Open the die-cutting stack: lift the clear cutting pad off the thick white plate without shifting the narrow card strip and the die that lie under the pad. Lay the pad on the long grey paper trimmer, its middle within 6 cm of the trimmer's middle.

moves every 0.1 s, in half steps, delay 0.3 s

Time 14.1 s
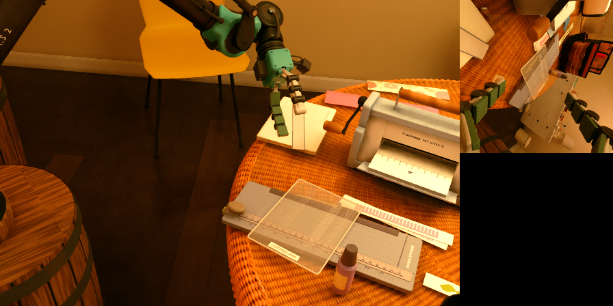C538 R537638455524554419516416448116

hold
hold
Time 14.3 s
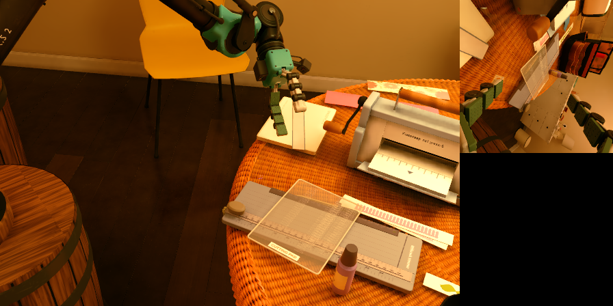C538 R537638455524554419516416448116

hold
hold
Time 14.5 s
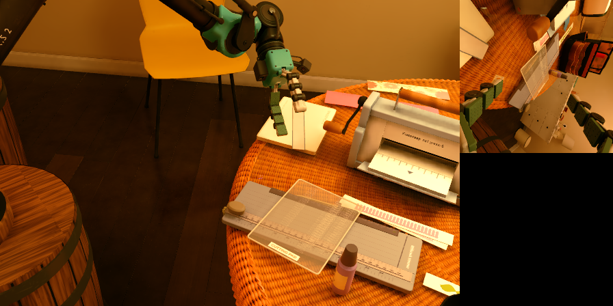C538 R537638455524554419516416448116

hold
hold
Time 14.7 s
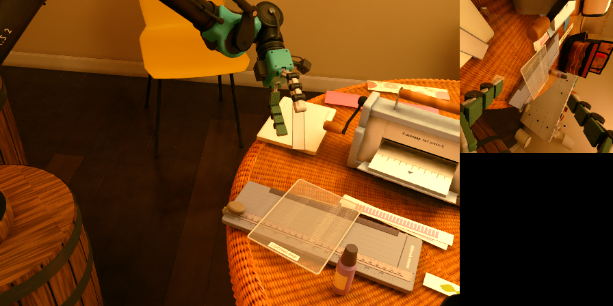C538 R537638455524554419516416448116

hold
hold
